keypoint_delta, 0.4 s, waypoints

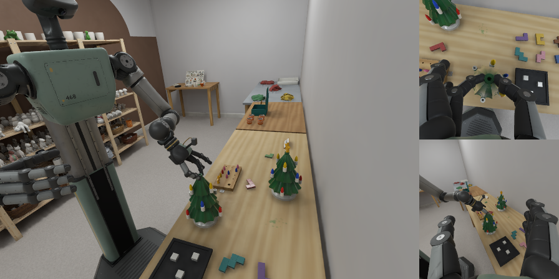R -339 196 351, 72 11 69, 69 3 -73, 126, tips 0 -75 145, 23 74 147, 0 74 147, -23 74 147. L -83 454 653, 58 79 -19, -31 -1 -95, 12, tips 0 16 144, 23 -77 145, 0 -14 146, -23 -78 145. Base. Camera 688, -4 42 91, 100 9 0

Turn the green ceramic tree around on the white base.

R500500500500500500500500500 L500501499499501496502501504t500502500m500499501r500500500 B500500500
